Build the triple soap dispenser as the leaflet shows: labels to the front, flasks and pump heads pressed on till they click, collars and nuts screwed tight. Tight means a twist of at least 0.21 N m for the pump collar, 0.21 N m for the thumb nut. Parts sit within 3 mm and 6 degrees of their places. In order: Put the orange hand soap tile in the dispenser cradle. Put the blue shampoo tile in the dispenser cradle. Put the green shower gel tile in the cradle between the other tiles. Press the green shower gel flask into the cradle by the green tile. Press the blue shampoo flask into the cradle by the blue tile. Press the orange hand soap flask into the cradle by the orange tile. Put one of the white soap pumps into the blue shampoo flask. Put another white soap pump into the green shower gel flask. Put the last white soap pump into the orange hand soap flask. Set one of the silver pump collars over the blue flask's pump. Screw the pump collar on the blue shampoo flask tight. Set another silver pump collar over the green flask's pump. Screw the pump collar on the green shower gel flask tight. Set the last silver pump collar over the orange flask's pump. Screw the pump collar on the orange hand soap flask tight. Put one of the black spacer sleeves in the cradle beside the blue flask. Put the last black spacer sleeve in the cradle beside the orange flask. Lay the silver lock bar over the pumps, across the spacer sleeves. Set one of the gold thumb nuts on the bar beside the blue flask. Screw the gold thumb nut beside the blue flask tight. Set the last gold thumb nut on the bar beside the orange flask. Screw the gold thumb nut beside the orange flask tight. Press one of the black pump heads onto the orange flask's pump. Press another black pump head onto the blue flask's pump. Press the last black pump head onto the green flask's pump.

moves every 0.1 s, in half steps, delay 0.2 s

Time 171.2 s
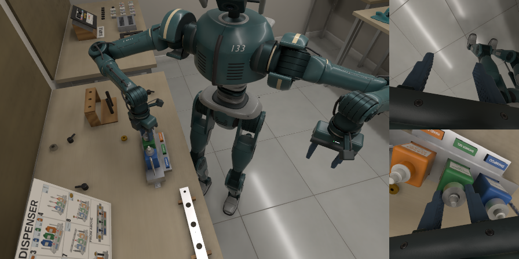C548 R447685405500600499572499430032e403624465 L592647348500600500413500549060e650616388

R500500500500604500500e501504503
R500500500500604500500
R500500500500606500500
R500500500500606500500
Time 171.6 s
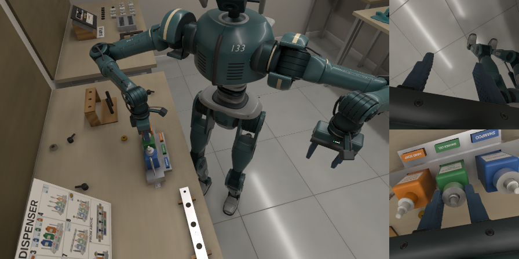C548 R447685405501600499505499400032e403626465 L592647348500600500413500549060e650616389

R500500500500606500500
R500502500500606500500
R500502500500608500500e502506501
R500502500500608500500
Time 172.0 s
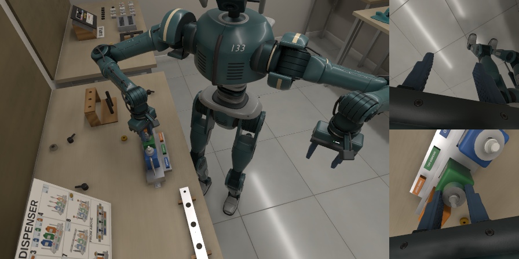C548 R447685404501600499433500425032e404628466 L592647348500600500413500549060e650616389

R500502500500606500500
R500502500500606500500
R500502500502606501500
R500502500502606501500
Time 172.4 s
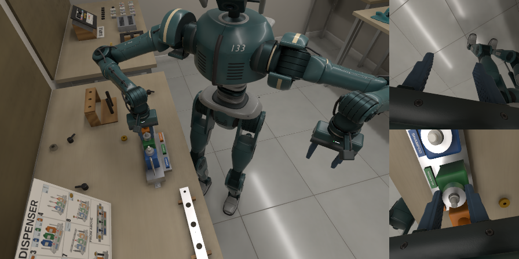C548 R447685404501600499400501495032e405630467 L592647348500600500413500549060e650616389

R500502500500606500500e502506501
R502502501500608500500
R502502501500606500500
R502502501500606500500
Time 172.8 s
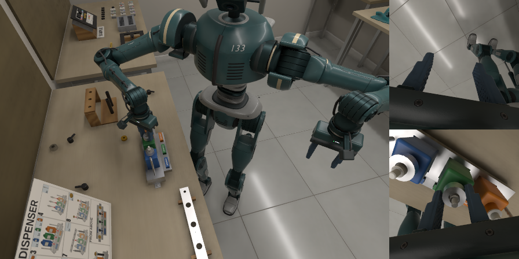C548 R447685404501600500426501568032e405632467 L592647348500600500413500549060e650616388

R502502501500606500500
R502502501500606500500
R502502501500606500500
R502502501500602500500e504508500
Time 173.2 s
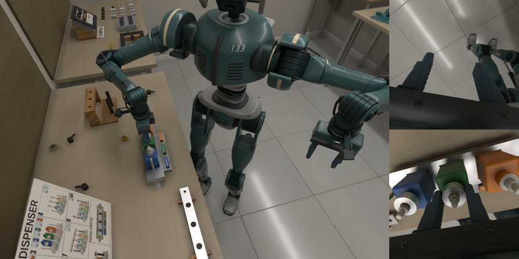C548 R447685405500600499495501600032e406636468 L592647348500600500413500549060e650616388

R502502501500584500500
R502502501501562498500
R502500501501532498500
hold
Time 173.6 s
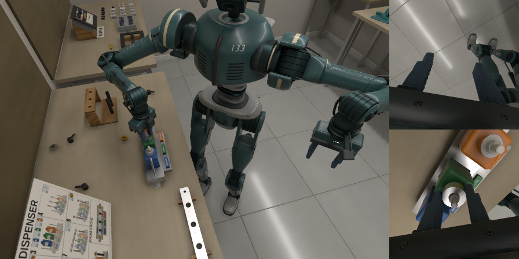C548 R447685405501600499555500584032e407637468 L592647348500600500413500549060e650616389

R502500501502502501500
hold
hold
R502500501500498500508
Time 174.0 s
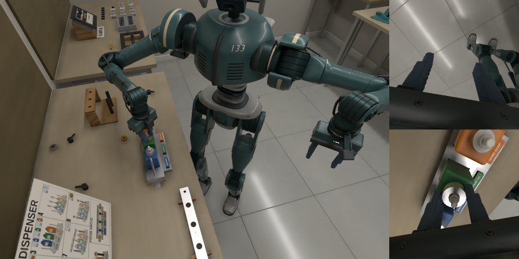C548 R447685405500600500559500581032e407638468 L592647348500600500413500549060e650616389

hold
hold
hold
R498500499500496500500
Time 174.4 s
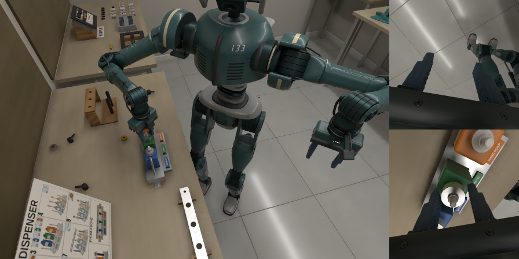C548 R447685405500600500558500581040e407638468 L592647348500600500413500549060e650616389

R498500499500472500500
R500500500500442500500
R500500500500414500500
R500500500500394500500
R500500500501386498500
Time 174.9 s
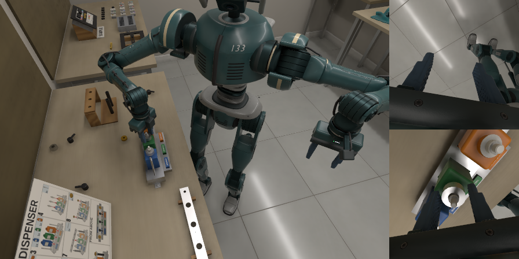C548 R447685405500600500532500595040e407637467 L592647348500600500413500549060e650616389

R500500500501382498500
R498500499500384500500e492480498
R500500500500384500500
R500498500500382500500
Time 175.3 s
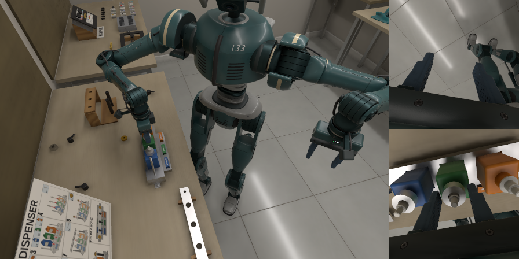C548 R447686405500600500451500587040e406633467 L592647348500600500413500549060e650616389

R500500500500384500500
R500500500500382500500
R500500500501384498500
R500500500501384498500
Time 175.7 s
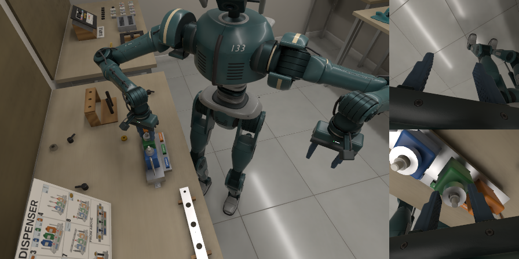C548 R447685405500600500402500519040e405631466 L592647348500600500413500549060e650616389

R498500499500384500500e495482497
R500498500500382500500
R500498500500382500500
R500500500500384500500
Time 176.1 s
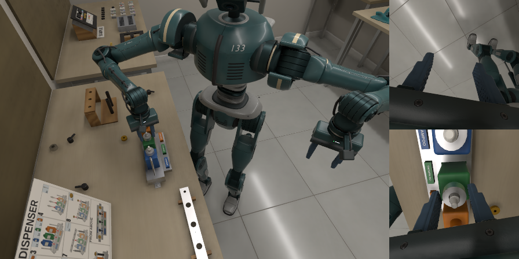C548 R447685405500600500422500438040e404628466 L592647348500600500413500549060e650616389

R500500500500384500500
R500500500500384500500
R498500499500384500500
R500500500501382498500
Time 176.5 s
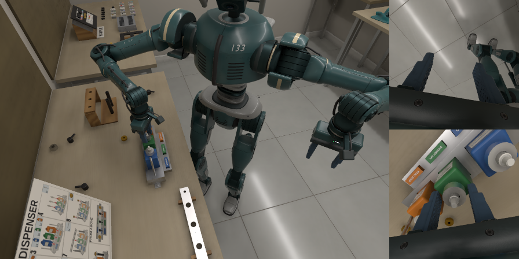C548 R447685405500600500496500400040e403626465 L592647348500600500413500549060e650616389

R500500500501388498500e497486498
R500500500500408500500
R500500500500432500500
R500500500500462500500
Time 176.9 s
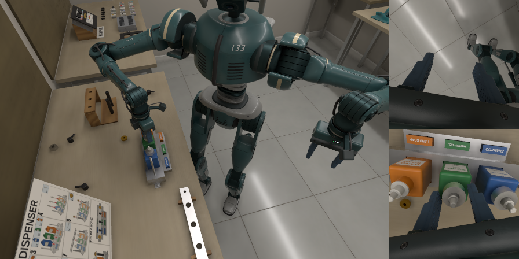C548 R447685405501600500571499430040e403624465 L592647348500600500413500549060e650616389

hold
hold
hold
hold
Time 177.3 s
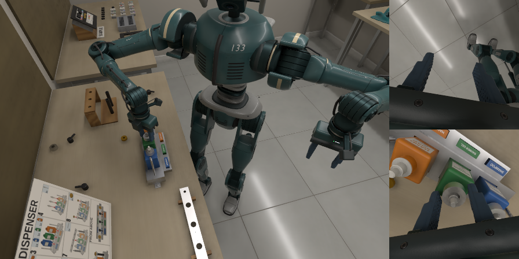C548 R447685405500600500586500449040e403623465 L592647348500600500413500549060e650616389

R499500502
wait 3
R500500500500500500490
hold
hold
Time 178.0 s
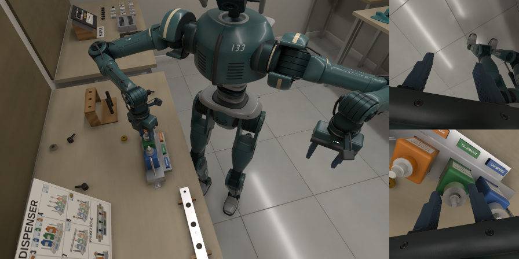C548 R447685405500600500586500448040e403623465 L592647348500600500413500549060e650616389

R499500502500500500500
R499500502500514500500
R499500502500540500500
R500500500500568500500
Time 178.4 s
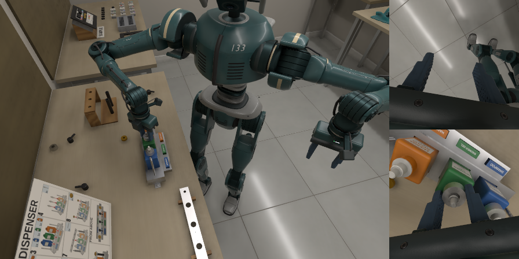C548 R447685405501600499585499448032e403623465 L592647348500600500413500549060e650616389

R500502500500590500500
R499502502500602500500
R499502502500606500500e501504503
R499502502500608500500
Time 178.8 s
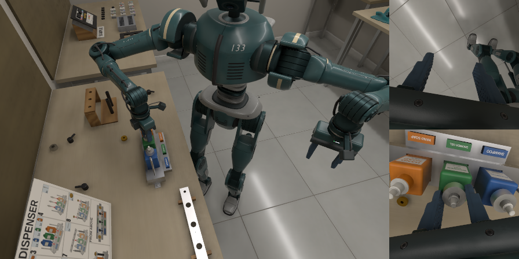C548 R447685405501600499546499411032e403625465 L592647348500600500413500549060e650616389

R499502502500608500500
R499502502500606500500
R499502502502608501500
R499502502502606501500
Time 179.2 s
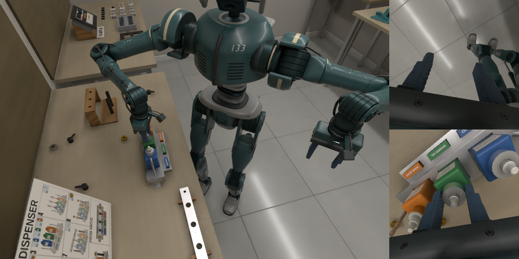C548 R447685405501600499469499405032e404627466 L592647348500600500413499549060e650616389

R499502502500606500500
R499502502500606500500e502506501
R499502502502608501500
R499502502502608501500
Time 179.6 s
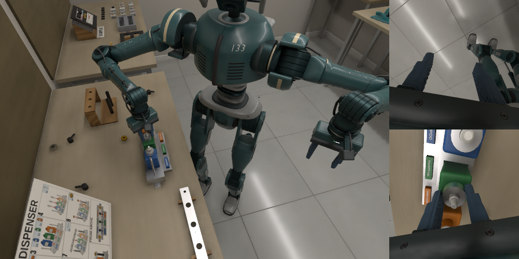C548 R447685404501600499411500455032e404629466 L592647348500600500413500549060e650616389

R499502502500608500500
R501502503500608500500
R501502503502606501500
R501502503502606501500e503506499
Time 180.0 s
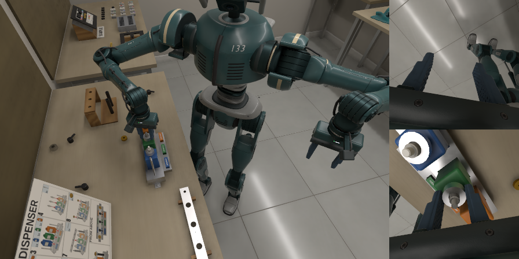C548 R447686404500600499405501532032e405632467 L592647348499600500413499549060e650616388

R501502503500608500500
R501502503500606500500
R501502503503606499500
R502502501503608499500
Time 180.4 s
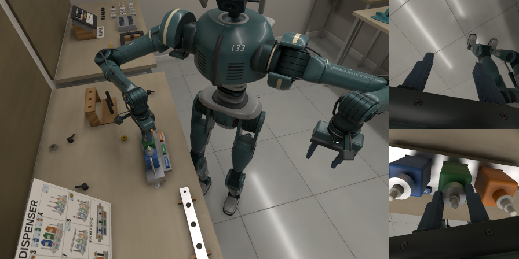C548 R447686405500600499456501590032e406634467 L592647348500600500413500549060e650616389

R502502501500608500500
R502502501500594500500
R502502501500572500500e502504501
R502502501500546500500
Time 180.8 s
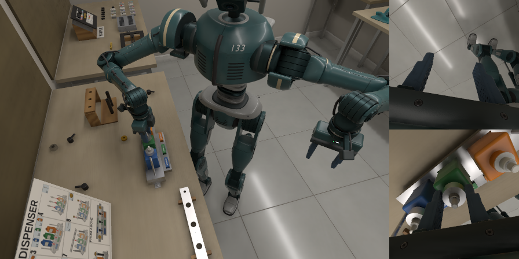C548 R447686405501600499533500594032e407638468 L592647348500600500413500549060e650616389

R502500501501520498500
hold
R502500501500500500500
hold
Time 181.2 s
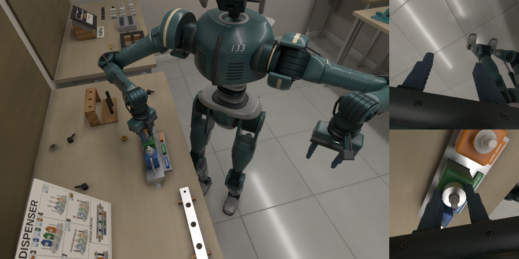C548 R447686405501600499558500581032e407637468 L592647348500600500413500549060e650616389

hold
R502500501500500500508
hold
R500500500
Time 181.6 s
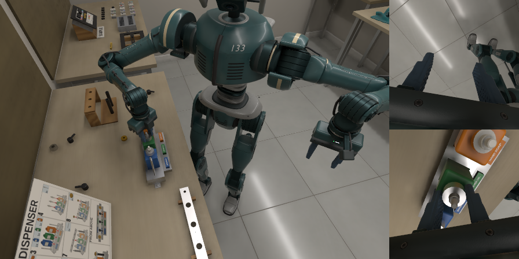C548 R447686405501600499558500581033e407638468 L592647348500600500413500549060e650616389

hold
R498500499500484500500
R500500500500460500500
R500500500500432500500
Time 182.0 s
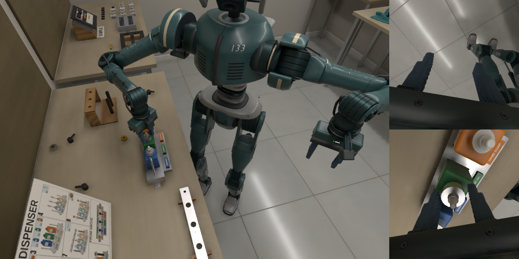C548 R447686405501600499557500582040e407637468 L592647348500600500413500549060e650616389

R500500500500408500500
R498500499500394500500
R498500499500390500500
R500500500500390500500
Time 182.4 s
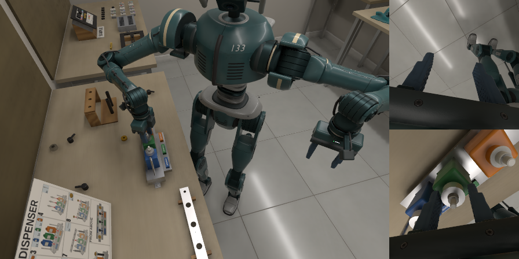C548 R447686405501600500505500600040e406636468 L592647348500600500413500549060e650616389

R500500500500390500500
R500500500500390500500e493482496
R500500500500388500500
R500500500500388500500
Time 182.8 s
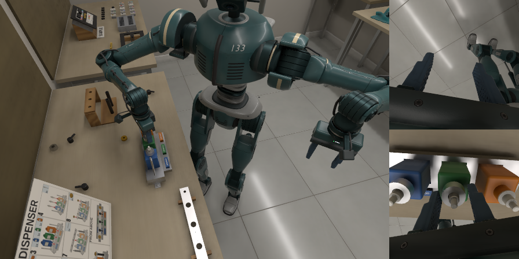C548 R447686405500600500431500572040e405633467 L592647348500600500413500549060e650616389

R500500500500390500500
R500498500500390500500
R500500500500390500500
R498500499500390500500
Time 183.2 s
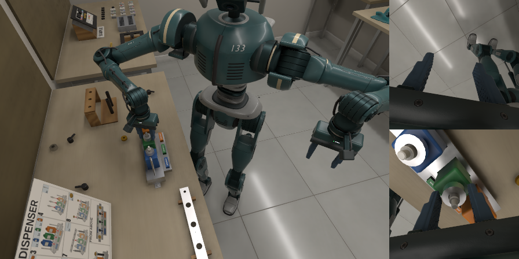C548 R447686405500600499400500499040e405630466 L592647348500600500413500549060e650616389

R500500500500390500500e495482497
R500500500500390500500
R500500500500390500500
R500500500501390498500
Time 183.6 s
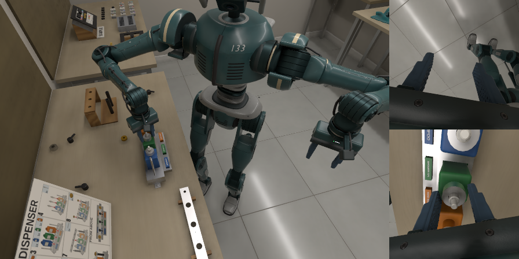C548 R447686405500600499432499426040e404627466 L592647348500600500413500549060e650616389

R500500500500390500500
R499500502500390500500
R499500502500388500500
R498500499500390500500
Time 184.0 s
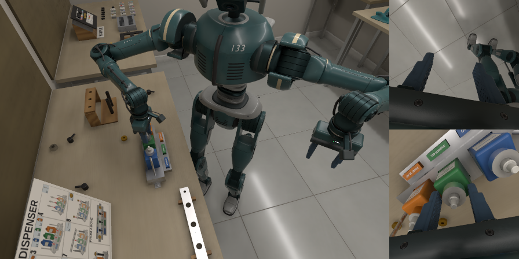C548 R447686405501600499507499400040e403626466 L592647348500600500413500549060e650616389

R500500500500390500500
R501500498500390500500e496484495
R500500500500390500500
R500500500500402500500
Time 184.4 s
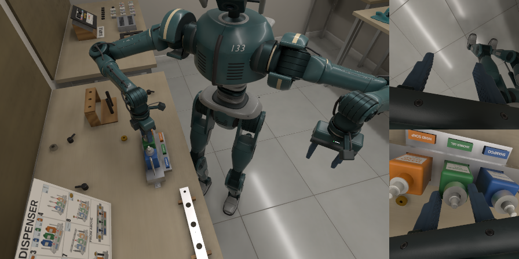C548 R447686405501600499578499437040e403623465 L592647348500600500413500549060e650616389

R500500500501424498500
R500500500501452498500
R500500500500480500500
hold
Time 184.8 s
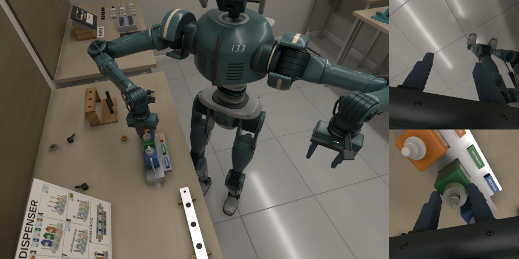C548 R447686405501600500600499497040e403622464 L592647348500600500413500549060e650616388

hold
R500500500498500499500
R501500498498500499490
hold
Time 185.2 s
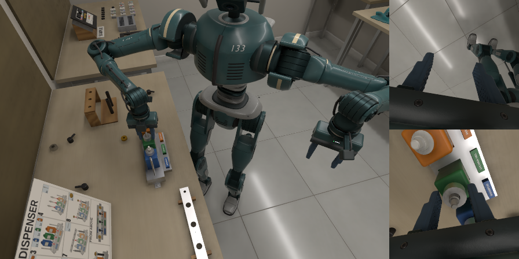C548 R447686405501600500600499502040e403622465 L592647348500600500413500549060e650616388

hold
hold
hold
hold
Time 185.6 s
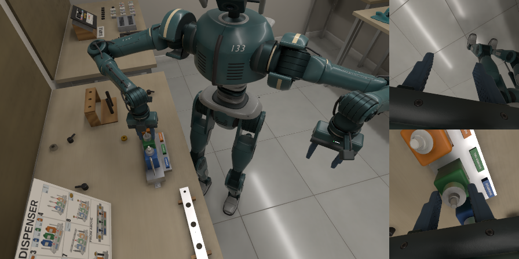C548 R447686404501600499600499502034e403622465 L592647348500600500413500549060e650616388

R500500500500504500500
R500500500500526500500
R500500500500552500500
R500500500500578500500
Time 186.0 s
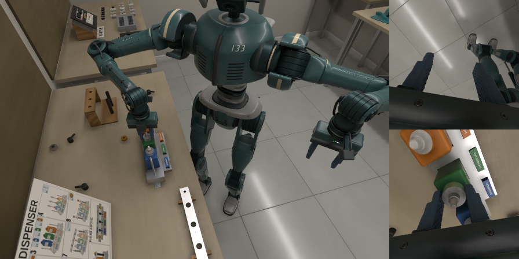C548 R447686404501600499600499494032e403622465 L592647348500600500413500549060e650616388

R500500500500596500500
R500500500500604500500
R500500500502606501500e501504498
R500500500502606501500
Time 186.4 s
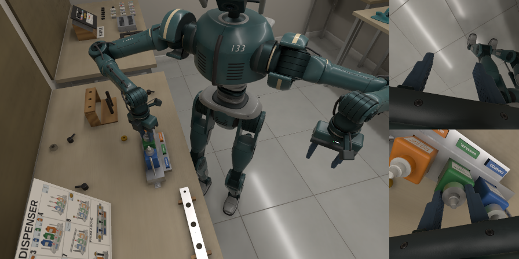C548 R447686404501600499575498434032e403624465 L592647348500600500413500549060e650616388

R500500500500606500500
R500500500500606500500
R500500500500604500500
R500500500500606500500
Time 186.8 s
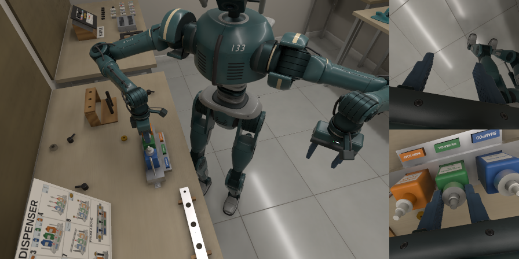C548 R447686404500600499506499400032e403626466 L592647348500600500413500549060e650616389

R500500500500606500500
R500500500500606500500e500502500
R500500500500606500492
R500500500501606498500
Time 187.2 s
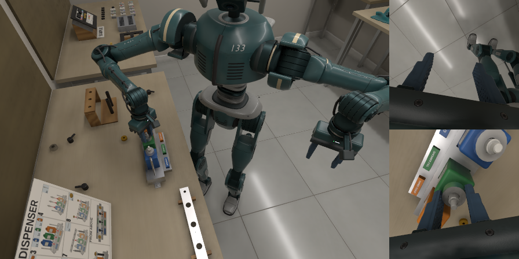C548 R447686405500600499435499424032e404628466 L592647348500600500413500549060e650616389

R500500500500606500500
R500500500500606500504
R500500500501606498500
R500500500500606500500
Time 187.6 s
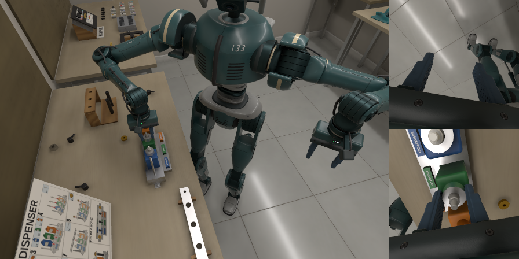C548 R447686405500600499400500493032e405630467 L592647348500600500413500549060e650616389

R500500500500606500500
R500500500501606498500
R500500500501606498500e503508502
R500500500500600500500
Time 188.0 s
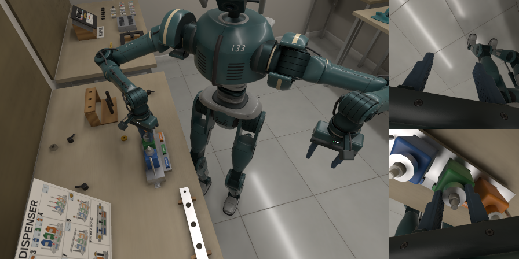C548 R447686405501600499424501565032e406633467 L592647348500600500413500549060e650616389

R500500500500592500500
R500500500500580500500
R500502500500572500500
R500502500500562500500
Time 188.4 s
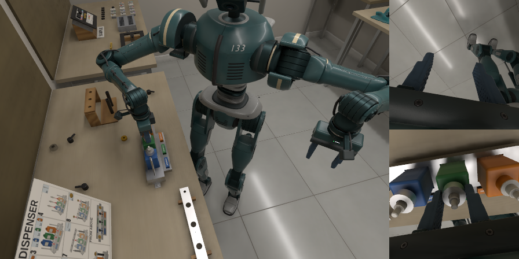C548 R447686405501600499480501598032e406635468 L592647348500600500413500549060e650616389

R500502500500548500500e501500498
R500500500500528500500
hold
hold
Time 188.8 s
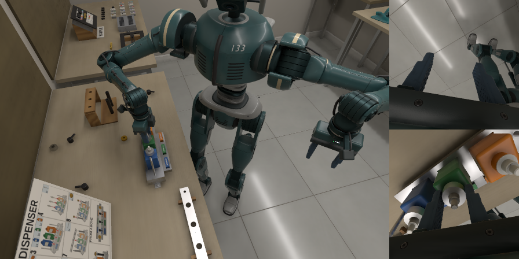C548 R447686405501600499514501599032e407636468 L592647348500600500413500549060e650616389

R500500500500502500510
R500500500500502500504
hold
hold
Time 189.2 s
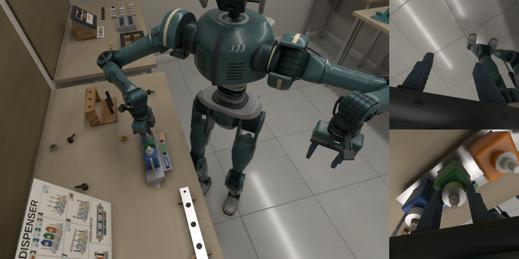C548 R447686405501600499515501599040e406636468 L592647348500600500413500549060e650616389

R500502500
R500510500
R500518500
R502522501
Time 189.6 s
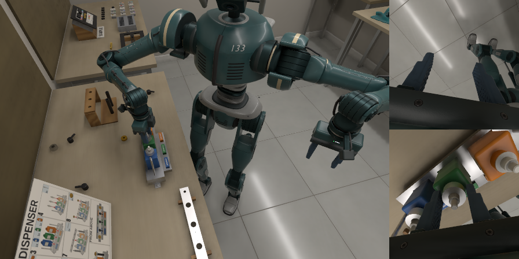C548 R447687405501600499515501599036e407636468 L592647348500600500413500549060e650616389

R503520499
R501524498
R500532500
R500534500501500498500
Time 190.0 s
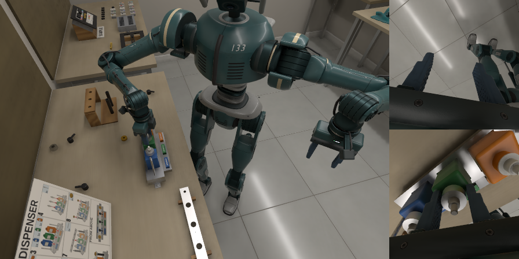C548 R447689405500600499515501599036e407637468 L592647348499600500413500549060e650616389

hold
hold
R500524500
R500516500
R500508500
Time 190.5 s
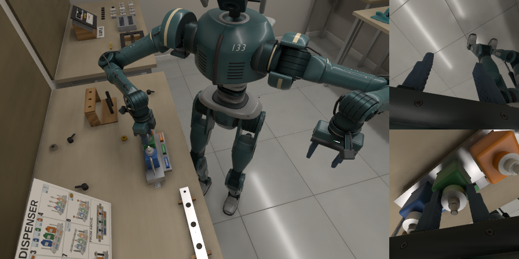C548 R447689405500600499515501599036e407637468 L592648348499600500413499549060e650616389

R500500500501500498504
R500498500
hold
hold
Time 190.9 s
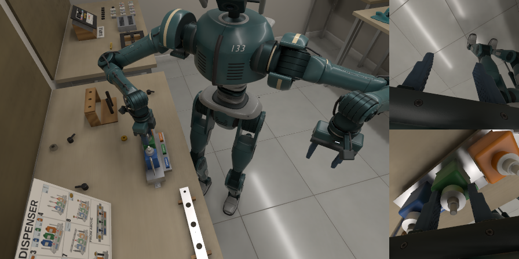C548 R447689405501600500515500599040e407637468 L592647348500600500413500549060e650616388

hold
R500478500
R500452500499500502500
R498426499499500506500
R488414500501500510514
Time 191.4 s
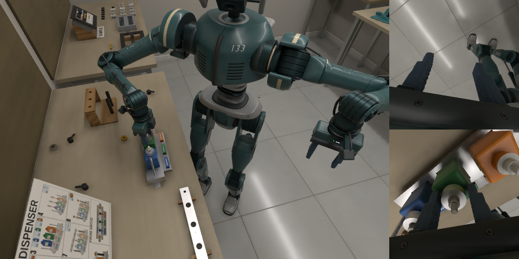C548 R447685404501600500515500599040e406636467 L592647348500600500413500549060e650616388

R450416504500498512500
R410434509500494512500
R379474515501494510500
R366512514501494510500
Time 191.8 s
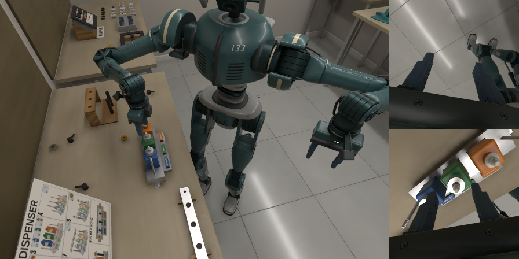C548 R440668405494600499514502599054e404628469 L592647347499600500413499549060e650616388

R361536514502494513500
R362546512501494514500e500480548
R364550513500496512500
R361548514500496512500
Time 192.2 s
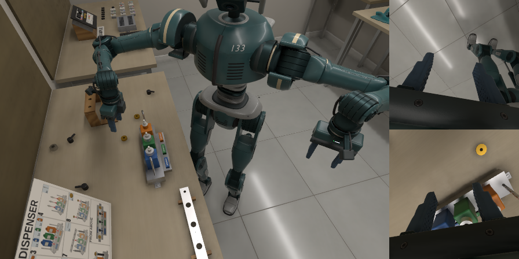C548 R411671408486599500509502600054e403623481 L592647348500600500413500549060e650616389

R363550515501494514500
R364550513501494514500
R365550511499496513500
R365550511500496512500
